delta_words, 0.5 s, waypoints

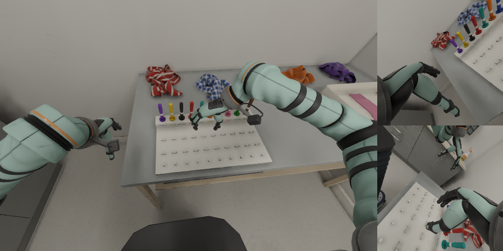R 63 367 283, -1 100 2, -100 -1 9, 50, tips 13 8 104, 20 71 105, 6 70 105. L -210 362 223, 0 100 0, 13 0 -99, 81, tips 13 10 103, 18 -89 104, 3 -90 105. Base. Camera 540, 2 79 62, 100 -2 0

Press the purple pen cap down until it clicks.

R right 103 near 66 tipnear 1 cw 4 open 1t500499500i500500500m500500500 L right 1 tipaway 0 B500500500
